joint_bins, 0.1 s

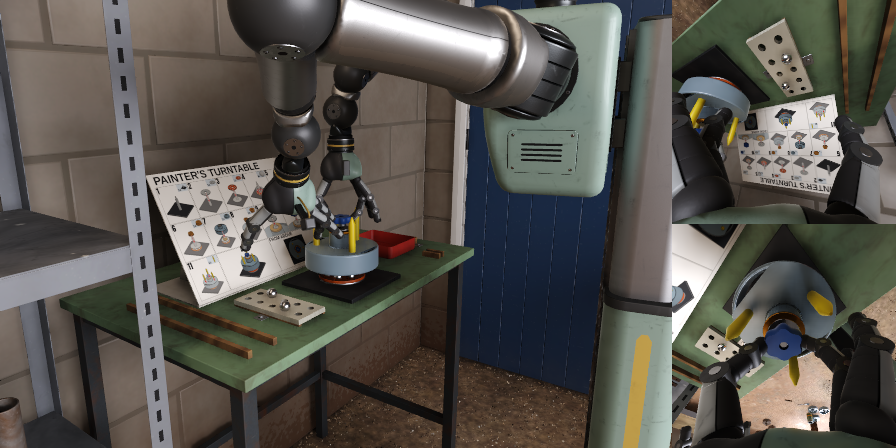R joints 122 16 -128 111 -52 19 -36, 480 -75 159, 0 1 -100, -79 -61 0, 33, tips 0 -26 144, 23 78 145, 0 25 146, -23 78 145. L joints 113 63 -121 133 -45 -11 23, 483 171 169, 36 -38 -85, 67 74 -4, 122, tips 0 71 145, 23 -102 129, 0 -69 147, -23 -102 129. Torso joints 758. Base. Camera -15 979 425, 42 -88 -24, -90 -43 -1

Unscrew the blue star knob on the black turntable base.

130 127 125 129 132 129 85 37 128 128 128 128 128 128 128 128 128 128 128 128 128 128 128 128 128 128 128 247 128 128 128 128 128 128 128 128 128 128 128 128 128 128 128 128
